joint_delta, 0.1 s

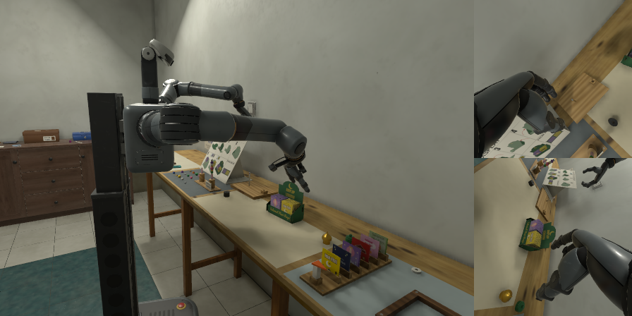R joints 37 97 -38 117 123 -38 -78, 565 -287 221, 52 2 -85, 7 100 6, 60, tips 17 -6 123, 28 98 125, 6 44 75, -13 41 66. L joints 135 99 -125 121 100 -69 44, 511 319 331, -30 -4 -95, -95 -6 30, 47, tips 17 -16 124, 26 -78 125, 6 -79 125, -15 -78 121. Torso joints 664. Base. Camera 114 -1160 518, 23 95 -21, 97 -24 2

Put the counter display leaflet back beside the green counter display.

R475546507481512534529499t500500500i500499500m500500500r500500500 L474505503428516487442495t500499500i500502500m500501499r500501500 B500500500
